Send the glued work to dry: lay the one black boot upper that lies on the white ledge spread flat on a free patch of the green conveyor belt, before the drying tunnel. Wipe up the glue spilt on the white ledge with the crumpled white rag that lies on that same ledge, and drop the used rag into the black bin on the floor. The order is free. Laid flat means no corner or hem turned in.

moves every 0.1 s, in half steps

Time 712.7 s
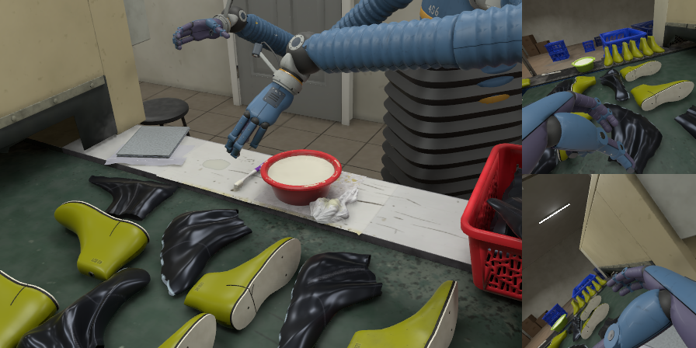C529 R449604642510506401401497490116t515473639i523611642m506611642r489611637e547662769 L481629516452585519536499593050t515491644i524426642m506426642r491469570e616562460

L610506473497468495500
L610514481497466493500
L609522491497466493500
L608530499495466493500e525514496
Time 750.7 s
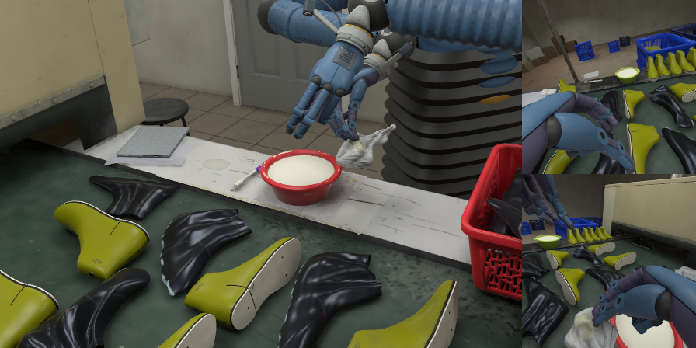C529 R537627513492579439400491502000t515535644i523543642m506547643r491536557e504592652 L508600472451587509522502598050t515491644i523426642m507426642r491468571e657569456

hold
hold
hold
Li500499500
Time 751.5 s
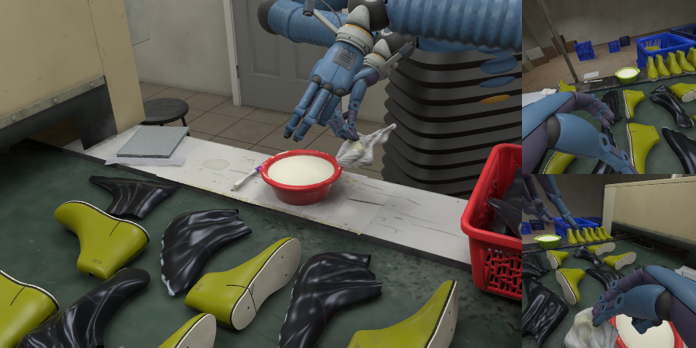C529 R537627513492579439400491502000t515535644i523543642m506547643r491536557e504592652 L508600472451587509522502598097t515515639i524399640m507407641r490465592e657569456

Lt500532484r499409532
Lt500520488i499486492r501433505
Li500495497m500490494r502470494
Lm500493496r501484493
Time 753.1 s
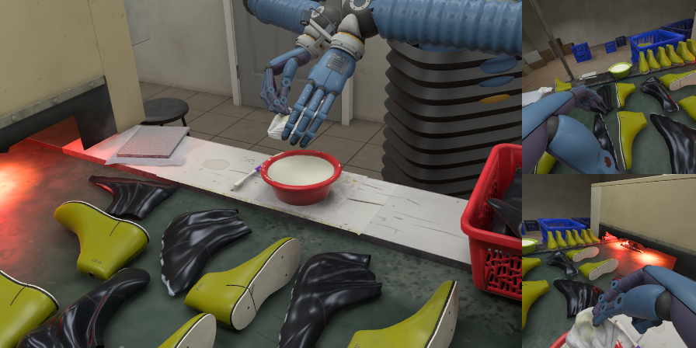C529 R500621542492579439400491502000t515535644i523543642m506547643r491536557e492588693 L508609491454588509526503597116t515550622i523365625m506365625r489364620e649567456

R415502576 L501542599497506495500
R415502576 L501542599497506495500e435488504
R415502576 L501544599499506496500e428486507
R415504576502500500500 L499544597499506496500e424490508
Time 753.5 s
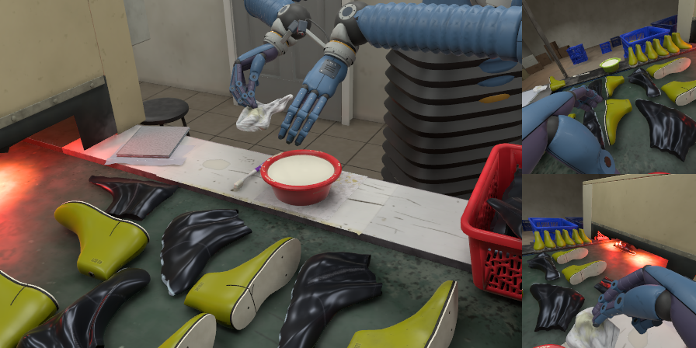C529 R481622558492579439400491502000t515535644i523543642m506547643r491536557e491587713 L508619512457590509529505595116t515550622i523365625m506365625r489364620e636565456

R415512574504502499500 L500552591499506496500e421496512
R416518570506502499500 L501556581499504496500
R419526564510502500500 L502556567498504498500
R424526559512502500500 L501556555
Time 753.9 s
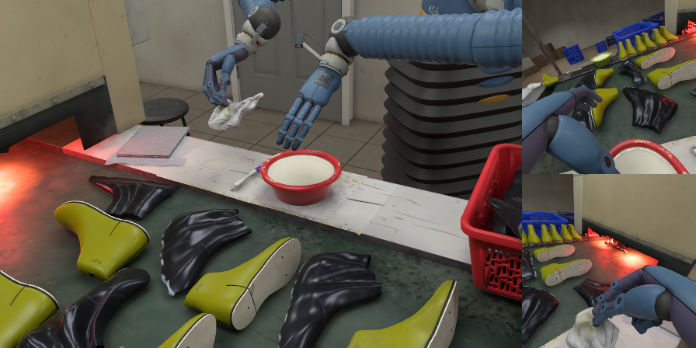C529 R463627573492582443400492503000t515535644i523543642m506547643r491536557e492587727 L507631529460591509533505594116t515550622i523365625m506365625r489364620e620565459

R442524546510502500500 L503560547
R463516531506502499500 L502560541500500498500
R481506517 L501554533e453514513
R497498508502500500500 L501540522
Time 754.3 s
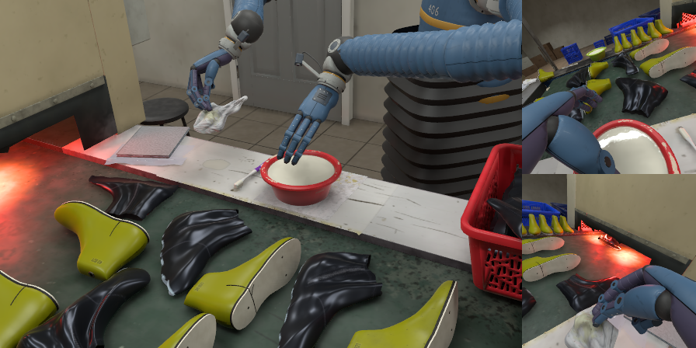C529 R454632580492584447400493503000t515535644i523543642m506547643r491536557e493586731 L507643537460591509533505594116t515550622i523365625m506365625r489364620e609568461

L502518512
R504498501
hold
hold
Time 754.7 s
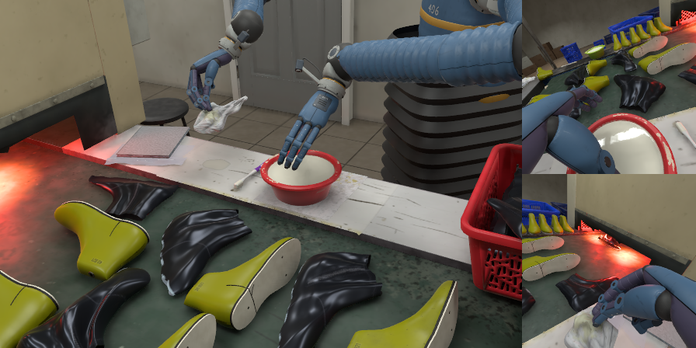C529 R454632580492585448400492503000t515535644i523543642m506547643r491536557e493586731 L507647539460591509533505594116t515550622i523365625m506365625r489364620e607569462

hold
L500496502
hold
hold
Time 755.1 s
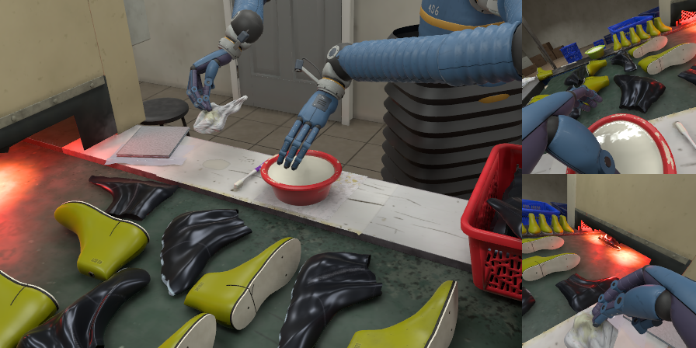C529 R454632580492585448400492503000t515535644i523543642m506547643r491536557e493586731 L507647539461591509533505594116t515550622i523365625m506365625r489364620e607569462

hold
hold
hold
hold
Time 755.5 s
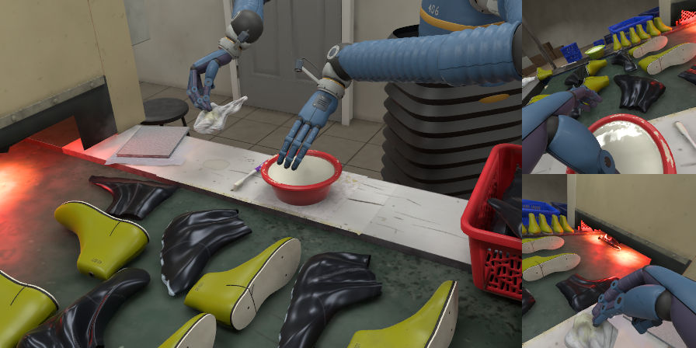C529 R454632580492585448400492503000t515535644i523543642m506547643r491536557e493586731 L507647539461591509533505594116t515550622i523365625m506365625r489364620e607569462

hold
hold
hold
hold
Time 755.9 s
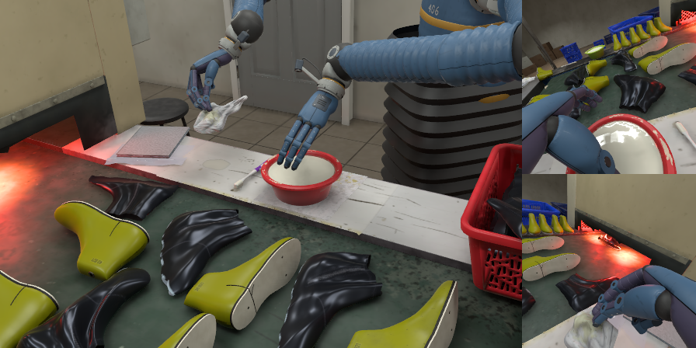C529 R454632580492585448400492503000t515535644i523543642m506547643r491536557e493586731 L507647539461591509533505594116t515550622i523365625m506365625r489364620e607569462

hold
hold
L502512500
L502530498
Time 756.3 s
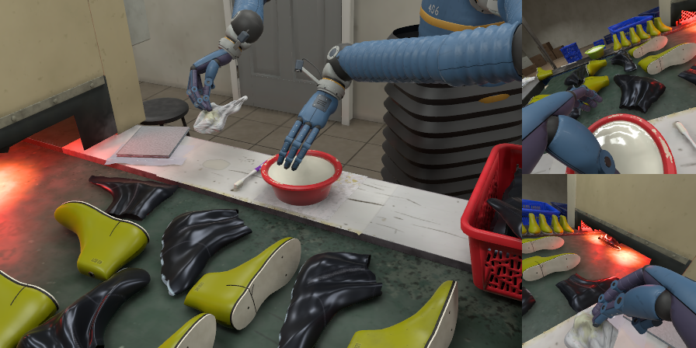C529 R454632580492585448400492503000t515535644i523543642m506547643r491536557e493586731 L507648539461591509533505594116t515550622i523365625m506365625r489364620e607569462

L504534499
L504526499
L502518500
L502514502
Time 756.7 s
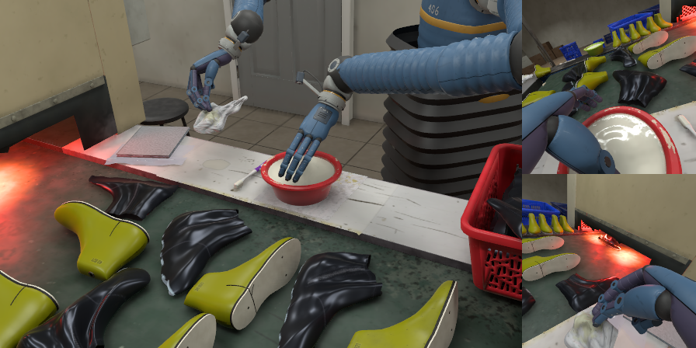C529 R454632580492585448400492503000t515535644i523543642m506547643r491536557e493586731 L507655538461591509533505594116t515550622i523365625m506365625r489364620e607572462

L502512502
L502512502
L502512502
L502510502
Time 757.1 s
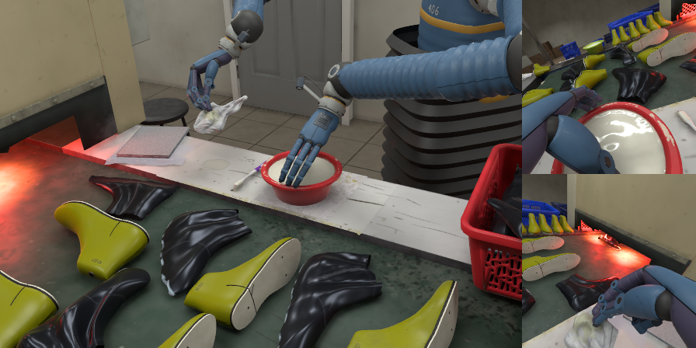C529 R454632580492585448400492503000t515535644i523543642m506547643r491536557e493586731 L508658538460591509533505594116t516550622i523365625m506365625r489364620e606574462

L502506502
Lt499500500
Lt498500500
Lr499501501
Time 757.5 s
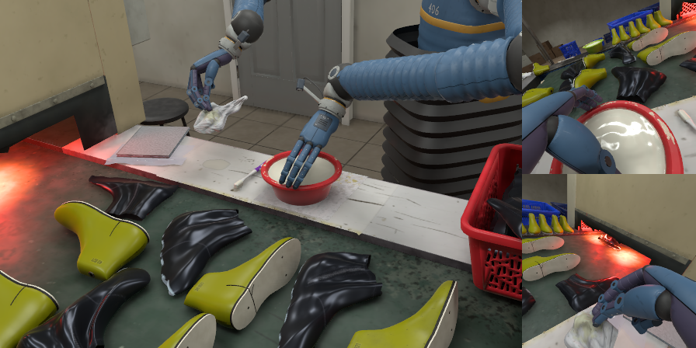C529 R454632580492585448400492503000t515535644i523543642m506547643r491536557e493586731 L508659538461591509533505594116t517550622i523365625m506365625r490363619e606574462

Lr499502501
Lt497500500
L502504502r499502502
L502506502t497499500
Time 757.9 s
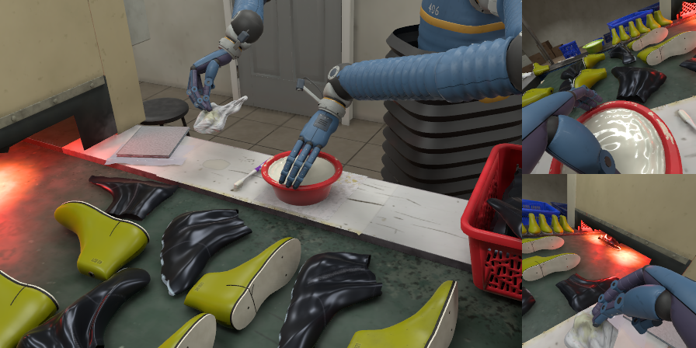C529 R454632580492585448400492503000t515535644i523543642m506547643r491536557e493586731 L508659538461591509533504594116t516550622i523365625m506365625r490363619e606574462

hold
Lr498503502
Lm500501501
Lt497499500
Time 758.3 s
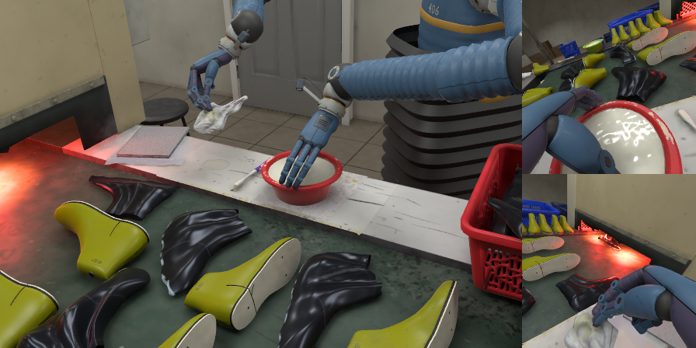C529 R454632580492585448400492503000t515535644i523543642m506547643r491536557e493586730 L508659538461591510533504594116t516550621i523365625m506364625r490363620e606574462

Lr498503502
hold
Lr498504502
Lt497499500
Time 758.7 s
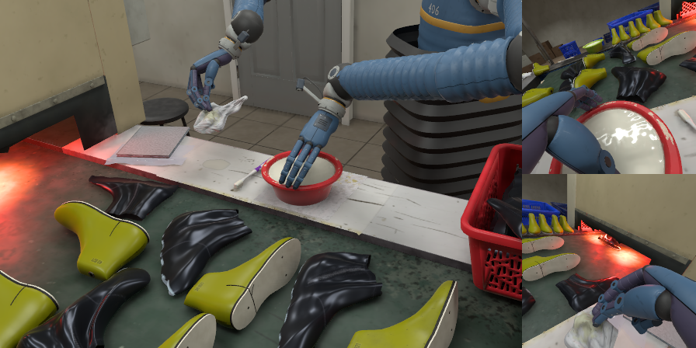C529 R454632580492585448400492503000t515535644i523543642m506547643r491536557e493586730 L508659538461591509533504594116t516550621i523365625m506365625r490363620e606574462

R498504498 Lm500501500
R493526491502500500500
R487552480506500499500 Lr498504503
R482576471508500499500
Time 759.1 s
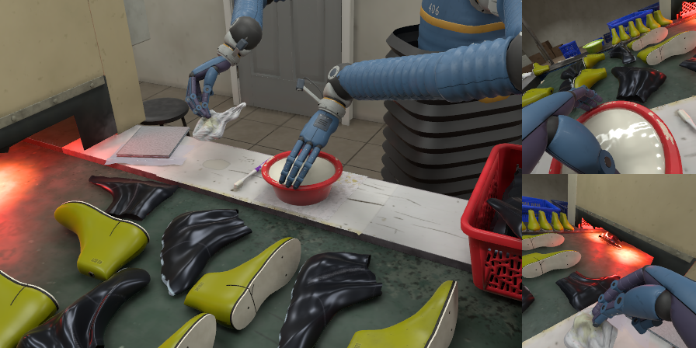C529 R453636578492585449400492503000t515535644i523543642m506547643r491536557e493588727 L508659538461591509533504594116t516550621i523365625m506365625r490364620e606574462

R479590464508500501500 L502506500t496499501
R477596464510500502500
R481590469508502501500
R487574480506502501500
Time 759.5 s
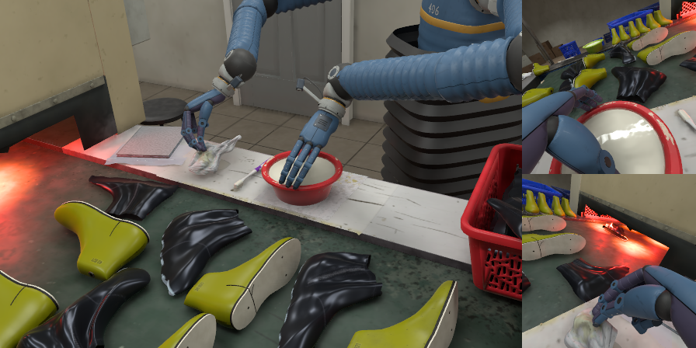C529 R448656571492589455400492502000t515535644i523543642m506547643r491536557e493597715 L508659538461592509533504594116t516550622i523365625m506365625r490364620e606574462

R497562493
R503550505
R513540522500500500500 L500508502
R529522549
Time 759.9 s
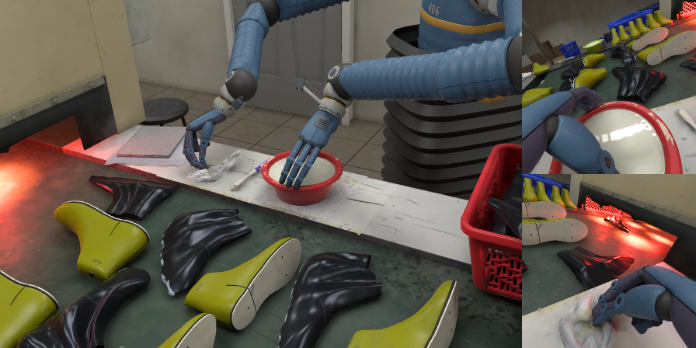C529 R448670570492590457400492503000t515535644i523543642m506547643r491536557e494603714 L508659538461592509533504594116t515550622i523365625m506365625r489364620e606574462

R542506569
R551502577 Lm499500500
R544502557
R519502507
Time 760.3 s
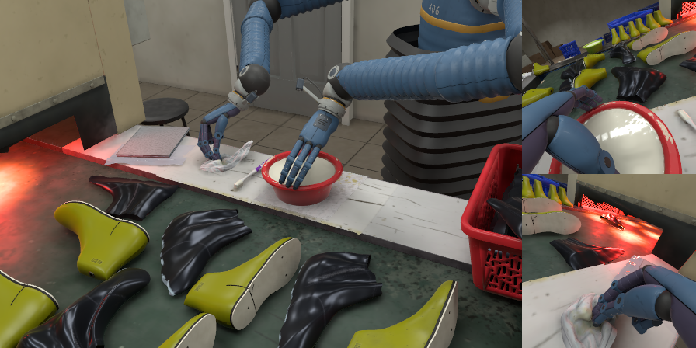C529 R456671584491590457400492503000t515535644i523543642m506547643r491536557e496604728 L508659538461592509533504594116t515550622i523365625m506365625r489364620e606574462

R495500457 L502508500t497499501r499505503
R479500426 Lm501500500
R480500432
R502500472e495498465
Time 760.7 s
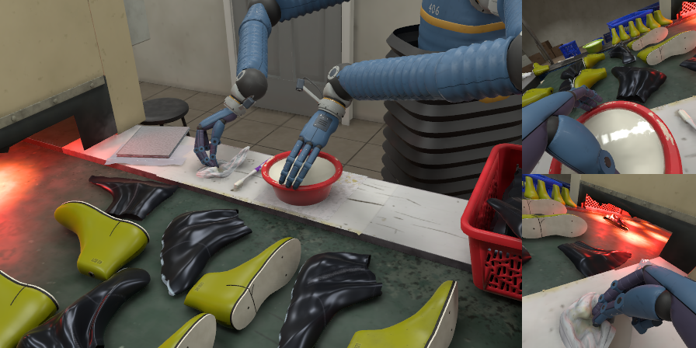C529 R454671573492590457400492503000t515535644i523543642m506547643r491536557e494604717 L507659538461592510533504594116t515550622i523365625m506365625r490364620e606574462

R527500518 Le491500503
R544500554 L501506504
R542500557 Lr497505503
R516500529
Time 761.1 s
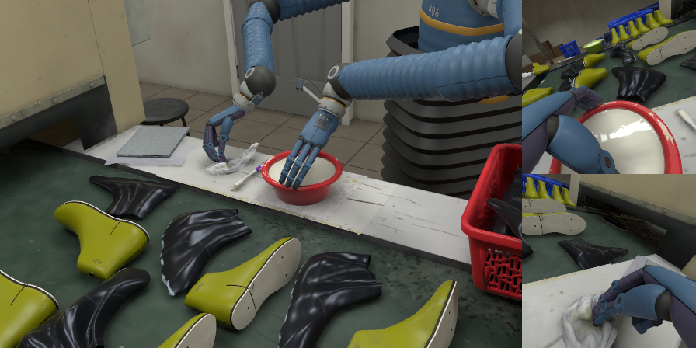C529 R460671580491590457400492503000t515535643i523543642m506547643r491536557e495604724 L508659538461592509533504594116t515550622i523365625m507364625r490364620e605574462

R488500488
R459500455 L502508498
R451500450
R463500478
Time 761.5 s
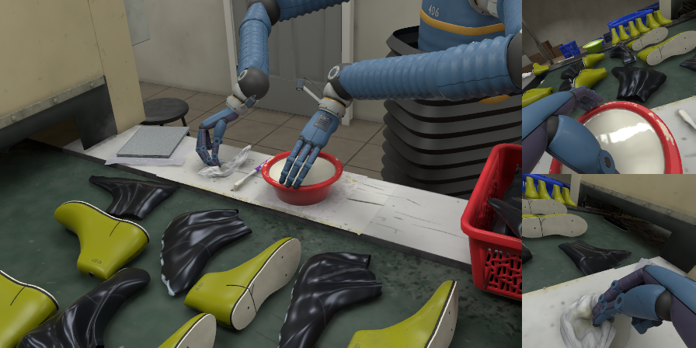C529 R455671575492590457400492503000t515535643i523543642m506547643r491536557e494604718 L508659538461592510533504594116t515550622i523365625m507364625r490365620e606574462

R487500518
R509500558 L501506504
R519500572 Lt497498501
R509500556
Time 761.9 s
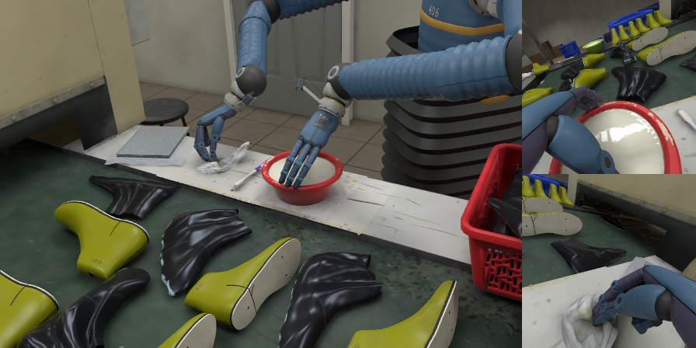C529 R454671582492590457400492503000t515535643i523543642m506547643r491536557e495604726 L508659538461592509533504594116t515550621i523365625m507364625r489364620e605573462

R489500520
R463500476 Lt498498501
R451500452 L500508498
R459500455
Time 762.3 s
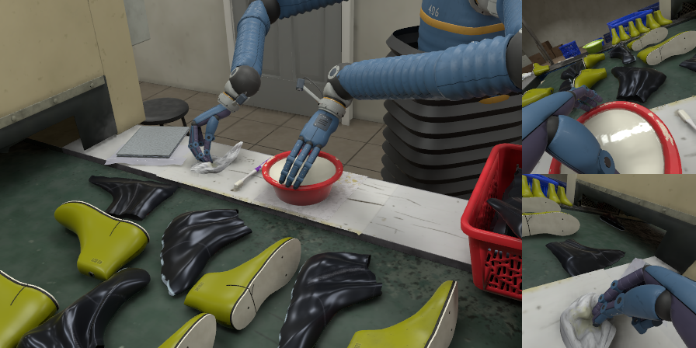C529 R448671580492590457400492503000t515535643i523543642m506547643r491536557e494603723 L508659538461592509533504594116t515550621i523365625m507364625r489365620e606574462

R480500489 Lt498498501r498504503
R513500534e506498527
R535500560e509498556 L501506504
R538500557e510500552
